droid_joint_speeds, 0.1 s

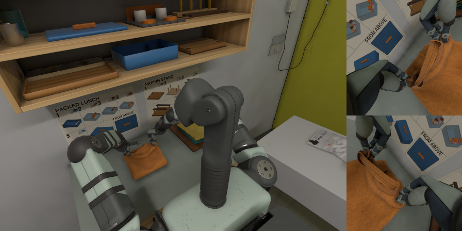R joints 123 15 42 87 28 -5 -21, 611 -68 85, -5 14 -99, 98 21 -2, 1, tips 13 31 106, 17 44 106, 4 45 105, -11 39 102. L joints 127 9 31 88 19 -6 -14, 613 71 86, -4 -13 -99, -98 19 2, 0, tips 7 -36 103, 16 -45 106, 3 -49 104, -11 -40 102. Torso joints 663. Base. Camera -153 220 800, 72 -41 -55, -53 -85 -6

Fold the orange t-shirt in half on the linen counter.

[-0.33, -0.18, -0.06, -0.58, -0.10, -0.25, -0.09, 1.00, 0.000, 0.000, 0.000, 0.000, 0.000, 0.000, 0.000, 0.000, 0.000, 0.000, 0.000, 0.000, -0.38, -0.15, -0.05, -0.59, -0.08, -0.16, -0.06, 1.00, 0.000, 0.000, 0.000, 0.000, 0.000, 0.000, 0.000, 0.000, 0.000, 0.000, 0.000, 0.000, 0.000, 0.000, 0.000, 0.00]
